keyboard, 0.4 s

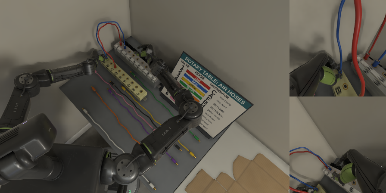R -30 841 676, -78 45 42, 47 0 88, 13, tips 15 27 124, 15 66 125, 6 44 74, -10 40 66, -22 39 59. L -240 966 715, 53 76 39, 58 2 -82, 1, tips 15 -35 124, 17 -57 126, 7 -45 62, -10 -43 56, -22 -42 51. Base. Camera 1034, 1 91 42, 100 -1 0

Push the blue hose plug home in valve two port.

L> a1 r5 w1 thumb -5 39 19 index -7 -38 22
